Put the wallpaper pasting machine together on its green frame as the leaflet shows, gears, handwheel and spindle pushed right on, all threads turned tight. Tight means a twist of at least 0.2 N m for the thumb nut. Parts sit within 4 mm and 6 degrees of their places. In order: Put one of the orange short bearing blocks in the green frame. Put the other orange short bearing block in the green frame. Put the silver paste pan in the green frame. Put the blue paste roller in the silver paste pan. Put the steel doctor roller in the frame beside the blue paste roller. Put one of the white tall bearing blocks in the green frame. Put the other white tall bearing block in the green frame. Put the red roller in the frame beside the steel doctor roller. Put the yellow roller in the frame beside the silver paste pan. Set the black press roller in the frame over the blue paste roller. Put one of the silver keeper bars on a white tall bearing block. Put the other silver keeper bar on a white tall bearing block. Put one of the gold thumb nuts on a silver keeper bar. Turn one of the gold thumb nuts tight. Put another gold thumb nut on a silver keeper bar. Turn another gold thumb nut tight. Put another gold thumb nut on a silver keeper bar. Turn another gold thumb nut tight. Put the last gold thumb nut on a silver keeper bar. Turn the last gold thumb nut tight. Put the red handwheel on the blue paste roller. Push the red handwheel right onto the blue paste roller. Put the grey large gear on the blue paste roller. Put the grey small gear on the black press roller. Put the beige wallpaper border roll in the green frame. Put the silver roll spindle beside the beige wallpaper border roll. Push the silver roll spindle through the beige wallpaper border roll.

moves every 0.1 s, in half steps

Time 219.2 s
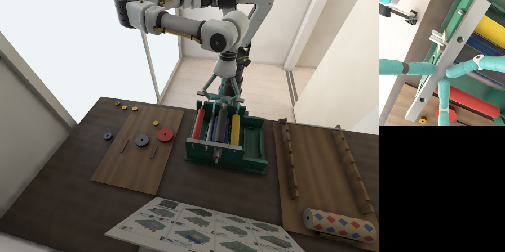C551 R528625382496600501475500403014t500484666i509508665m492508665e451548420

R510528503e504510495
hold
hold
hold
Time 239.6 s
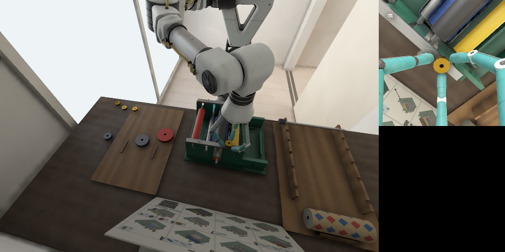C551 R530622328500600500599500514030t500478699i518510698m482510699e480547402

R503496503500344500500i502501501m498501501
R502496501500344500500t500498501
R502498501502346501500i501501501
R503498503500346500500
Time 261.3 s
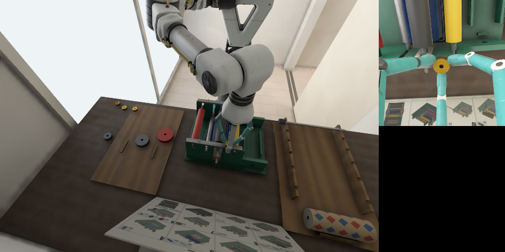C551 R530623328500600500569500427022t500482698i514509699m485508699e480546402

R502498501500450500500t500499500i501501500m499501500
R503498503500412500500t500498500i501501500m499501500
R503498503500378500500t500497500i502501500m498502500
R503498503502356501500
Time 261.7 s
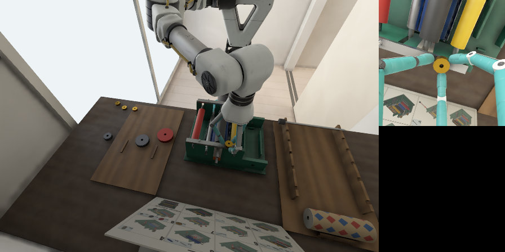C551 R530623328500600500595500470028t500479699i516510699m483510699e480546402

R503498503500346503500t500499500i503501500m498501500
R503498503499344502500t500499500i503501500m498501500
R503498503500342500500t500499501m498501500
R502498501500342500500t500498501i502501500
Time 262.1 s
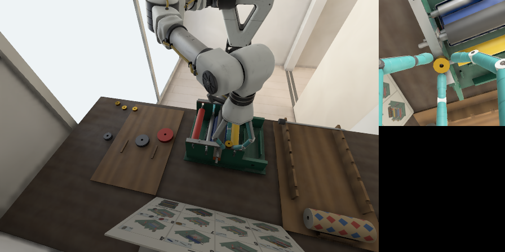C551 R530623328500600500585500553033t500477699i520511699m480511699e480547402

R502498501500342500500
R503498503500342500500
R503498503500342500500
R502498501499342502500
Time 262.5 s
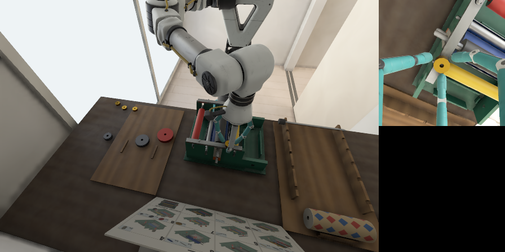C551 R530623328500600500513500599035t500476700i521512699m480511699e479548402

R502498501499342502500
R503498503500342500500
R503496503502342501500
R502498501500342500500
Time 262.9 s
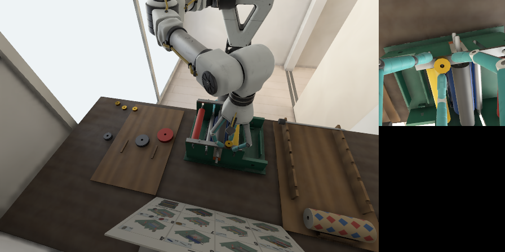C551 R530623328500600500440500580035t500476700i521512699m480511699e479549402

R502498501500342500500
R502498501500342500500
R503498503500344500500
R503498503500344500500
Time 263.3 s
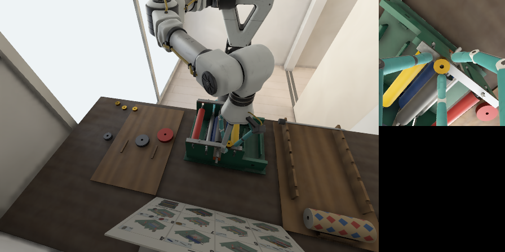C551 R530623328500600500400500504035t500476700i521512699m480511699e479550402

R503498503500342500500
R502496501500342500500
R502496501500342500500
R502498501500342500500
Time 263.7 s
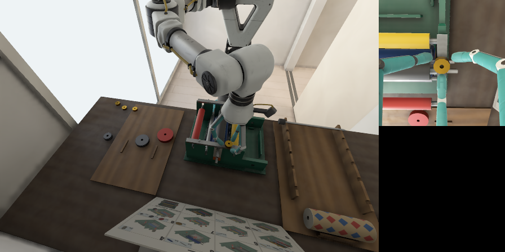C551 R530623328500600500441500419035t500476700i521512699m480511699e479550402

R503498503500350500500
R503498503499390502500
hold
hold
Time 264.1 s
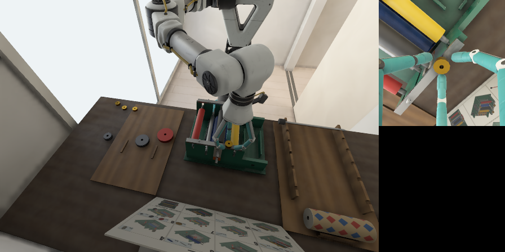C551 R530623328500600500494500400035t500476700i521512699m480511699e479551402

hold
R502498501
hold
Rt500506500i496497500m504498500
Rt500511500i491495500m509495500
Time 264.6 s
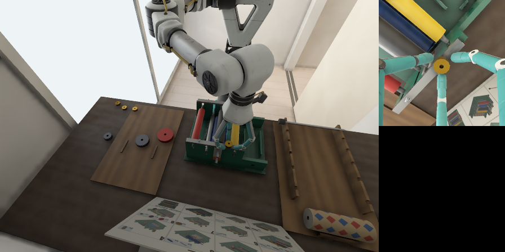C551 R530623328500600499497499400029t500480700i518510699m482510699e479551402

R502498501502506501500t500503499i496498499m504498499
R502498501500514500500t500511495i485492494m515491494
R502498501500528500500t500522490i473484487m528483486
R503496503500548500500t500529488i466480483m536479482e504492498
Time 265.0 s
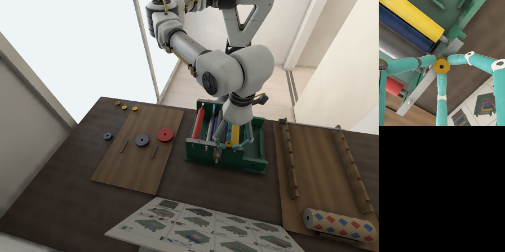C551 R530623328500600500487500401020t500484698i514508698m486509698e479551402

R503496503500576500500
R504496501500606500500t500520493i474486489m525483488
R504496501500628500500t500518494i475489490m521483490
R504496501500640500500t500521493i471487488m525481488
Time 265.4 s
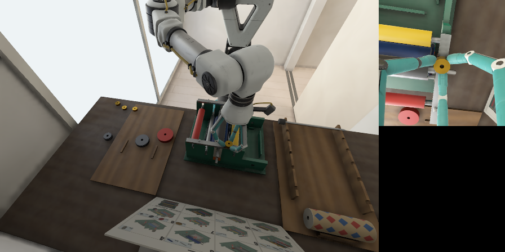C551 R530623328500600500435500424020t500484698i514507698m487509698e480549402

R504496501500644500500t500524491i468485485m529479485
R503496503499646502500t500527489i466482483m533477482
R503496503499646502500
R503496503499646502500
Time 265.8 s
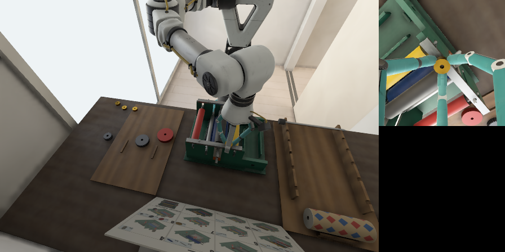C551 R530623328499600500400499495019t500485697i514508698m487509698e480549402

R503496503497648500500
R503496503498648499500
R503496503498648499500
R503496503500646500500
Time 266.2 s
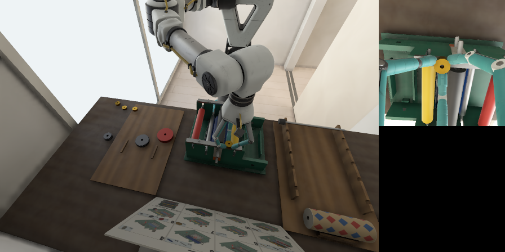C551 R530623328500600500428500570019t500485697i514507698m487509698e479549402

R503496503500632500500t500519494i473487489m524481488
R503496503500606500500t500520493i472486488m525480487
R503496503499580502500t500519494i474488489m523481488
R503496503499566502500t500518494i475489490m522482489
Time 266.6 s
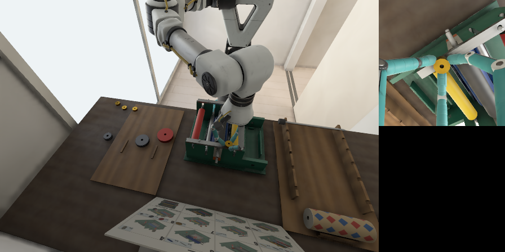C551 R530623328500600500475500597020t500484698i514508698m486508698e480549402

R504496501499558502500
R504496501500558500500i476488490
R503496500500556500500
R502496501500556500500t500520494i474487489m524482488
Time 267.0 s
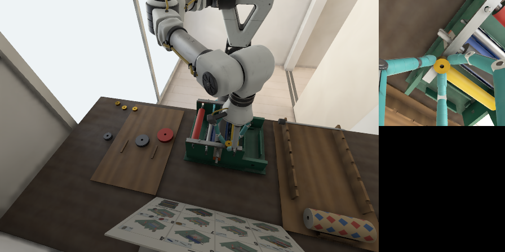C551 R530623328500600500512500599020t500484698i514508698m486508698e480549402

R503496503500556500500t500522492i470485486m527479485
R503496503498558499500t500525490i467483484m531477483
R503496503500558500500t500518494i475488490m522482489
R503496503500558500500
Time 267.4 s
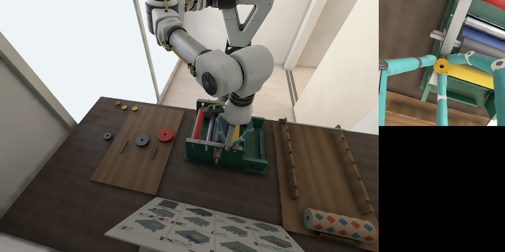C551 R530623328500600500542500591020t500484698i514507698m487508698e479549402

R503496503500556500500
R503496503499556502500t500520493i473488489m523481488
R502496501499556502500t500523491i469486486m526479485e504492498
R502496501500558500500t500526490i466484484m530476483
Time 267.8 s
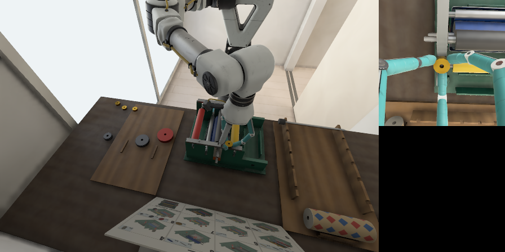C551 R530623328500600500565500576019t500484698i515507698m487508698e480548402

R502496501500558500500t500527489i464484482m531475482
R502496501500558500500
R503496503500550500500m529474482
R503496503500540500500
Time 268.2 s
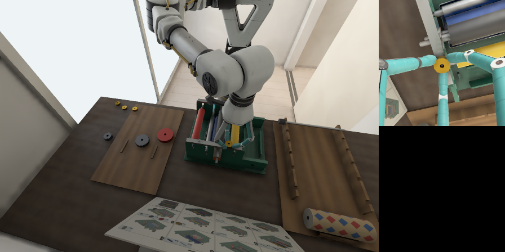C551 R530623328500600500587500549019t500484698i516505698m489509698e480547402

R503496503500530500500i462487482m528472482
R502496504500524500500
R502496504500520500500
R502496504500520500500i461488482m527471483
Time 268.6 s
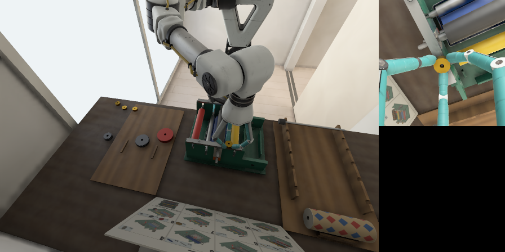C551 R530623328500600500592500538019t500484698i516505698m489510698e480547402

R502496504500520500500
R502496504499520502500t501526490i460489482m526470482
R503496503499520502500
R503498503500496500500t501526490i460490482m526469482
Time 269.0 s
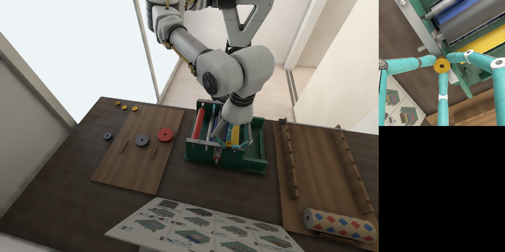C551 R530623328499600500596501528019t500484698i516505698m489509698e480547402

hold
hold
Rt501526490i460490482m526468482
hold
hold
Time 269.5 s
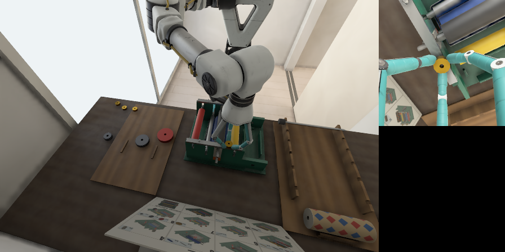C551 R530623328500600500594500533019t500484698i515506698m488508698e480547402

R502496501500508500500
R502496501500512500500
R502496501500516500500t501526490i460491482m526469482
R503496503500514500500
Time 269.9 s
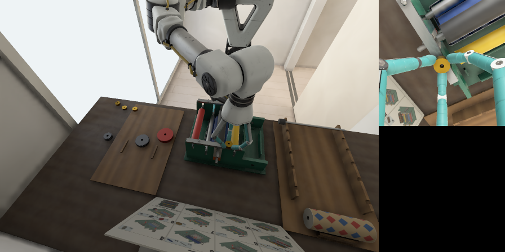C551 R530623328500600500596500529019t500484698i515506698m487508698e480547402

hold
hold
hold
Rt501526490i459492482m526468482
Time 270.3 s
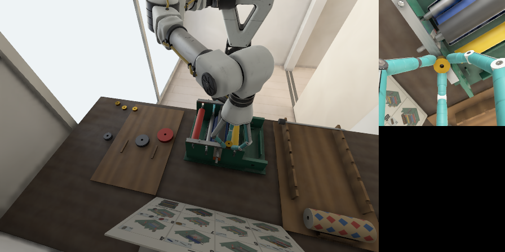C551 R530623328500600500597500526019t500484698i515506698m487508698e480547402

hold
hold
hold
Rt501515495i478493492m517485492
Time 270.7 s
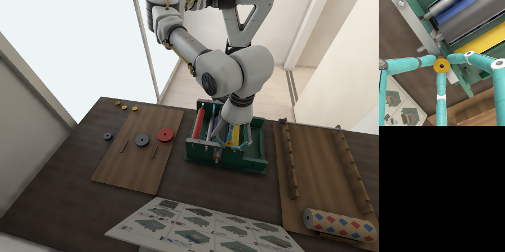C551 R530623328500600500596500526019t500484698i515507698m486507698e480547402

Rt500501500i498499500m502499500
Rt500499500i501500500m499500500
Rt500499500i501501500m498500500
Rt500499499i500502499m498500499
Rt500498500i501502500m498501500
Rt500498500i502502500m498501500
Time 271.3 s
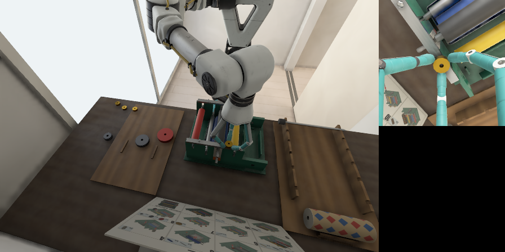C551 R530623328500600500597500525025t500480698i517507698m484509698e480547402

hold
R502492501t500498500i502502500m497502500
R502480501t500498501i502503501m497502501
R502466501t500498501m497502501
R503460503
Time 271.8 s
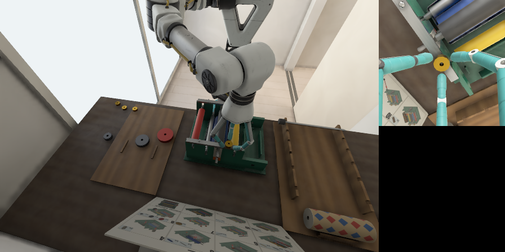C551 R530621328500600500597500525034t500477699i521511699m480511699e480546402

R503464503t500499500
Ri500501500
R502488501
hold
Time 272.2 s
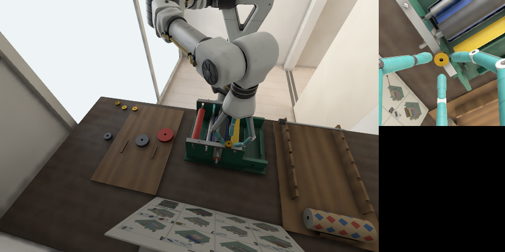C551 R530617328500600500597500525035t500476699i521512699m480512699e480544402

hold
hold
R495482509499498502500t500497500i503502500m497502500
R483470517499492502500
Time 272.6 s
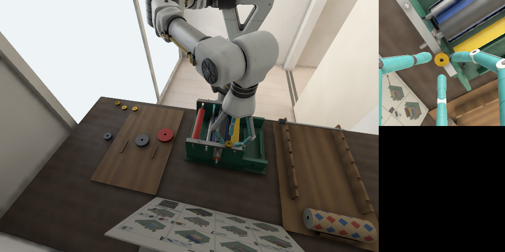C551 R529616328500600500597500526039t500474699i522513699m478513699e480544402

R454468539500474500500
R424478559500454500500i501500500
R397488578500436500500
R382494591500426500500
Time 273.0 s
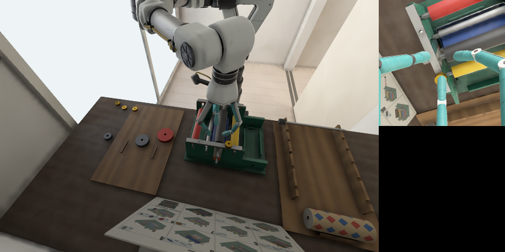C551 R517612337500600499587501549042t500473699i524514699m477514699e467542409

R374498598502422501500
R372498599503420500500
R372498599503418500500
R374498600503418500500
